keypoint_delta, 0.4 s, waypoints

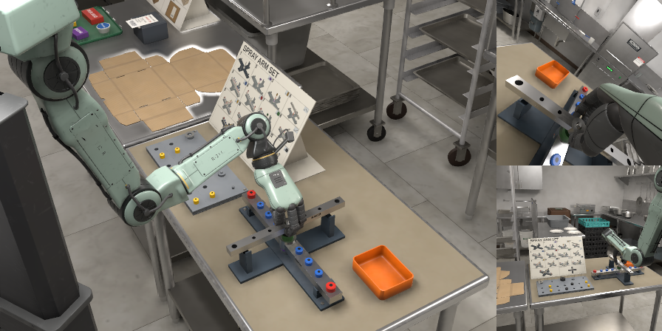R 51 1158 1220, 0 100 -1, 48 -1 -88, 26, tips 19 32 148, 31 77 150, 8 77 150, -13 51 67. Base. Camera 1265, -3 62 78, 100 4 0

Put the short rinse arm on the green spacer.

R500515501507500486493500512t502525492i498487496m500487495r500500500 B500500500
